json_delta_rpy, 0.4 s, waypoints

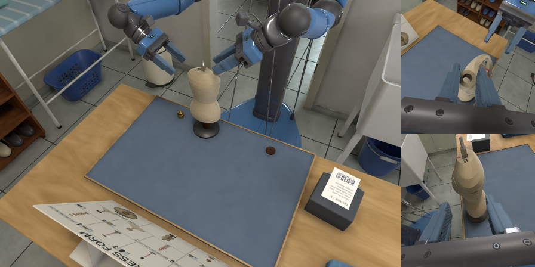R 563 -163 268, 0 84 -54, 100 0 -1, 57. L 581 -3 331, 33 -74 -59, -91 -41 1, 28. Base. Camera 1154 280 821, -53 -33 -78, -48 88 -5

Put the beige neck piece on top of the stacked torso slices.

{"right": {"position": {"x": -0.1, "y": -0.2, "z": 0.1}}, "left": {"position": {"x": -10.4, "y": -51.7, "z": 11.4}, "rotation": {"roll": 1.7, "pitch": 0.2, "yaw": -3.9}, "grip": 0.24}, "base": {"forward": 0.1, "left": 0.0, "turn_left": 0.0}}
